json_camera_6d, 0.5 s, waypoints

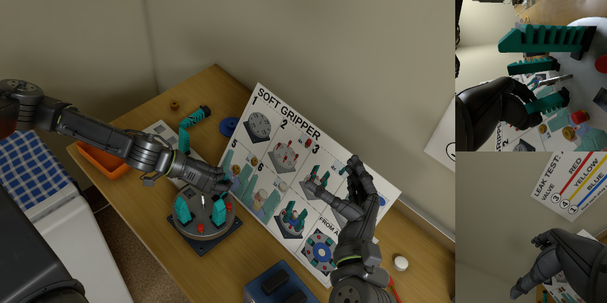R 165 34 683, -55 -75 37, 81 -35 47, 81, tips 13 -10 103, 18 89 104, 3 90 105, -11 90 102, -24 88 86. L -16 66 1047, 61 -2 79, -66 -58 48, 23, tips 12 -22 104, 20 -57 106, 5 -57 105, -9 -36 47, -19 -35 43. Base. Camera 998, 0 -62 -78
{"right": {"position": [0.165, 0.034, 0.683], "rotation": [0.221, -0.560, -0.799, 0.809, -0.352, 0.471], "gripper": 0.081, "thumb": [0.013, -0.010, 0.103], "index": [0.018, 0.089, 0.104], "middle": [0.003, 0.090, 0.105], "ring": [-0.011, 0.090, 0.102], "little": [-0.024, 0.088, 0.086]}, "left": {"position": [-0.016, 0.066, 1.047], "rotation": [-0.450, 0.815, 0.365, -0.656, -0.578, 0.485], "gripper": 0.023, "thumb": [0.012, -0.022, 0.104], "index": [0.020, -0.057, 0.106], "middle": [0.005, -0.057, 0.105], "ring": [-0.009, -0.036, 0.047], "little": [-0.019, -0.035, 0.043]}, "base": [0.000, 0.000, 0.000]}

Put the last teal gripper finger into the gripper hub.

{"right": {"position": [0.164, 0.034, 0.683], "rotation": [0.221, -0.560, -0.799, 0.809, -0.353, 0.471], "gripper": 0.081, "thumb": [0.013, -0.010, 0.103], "index": [0.018, 0.089, 0.104], "middle": [0.003, 0.090, 0.105], "ring": [-0.011, 0.090, 0.102], "little": [-0.024, 0.088, 0.086]}, "left": {"position": [-0.022, 0.029, 1.012], "rotation": [-0.449, 0.815, 0.365, -0.656, -0.578, 0.485], "gripper": 0.038, "thumb": [0.012, -0.014, 0.105], "index": [0.020, -0.065, 0.106], "middle": [0.005, -0.065, 0.105], "ring": [-0.009, -0.034, 0.054], "little": [-0.018, -0.034, 0.048]}, "base": [0.000, 0.000, 0.000]}
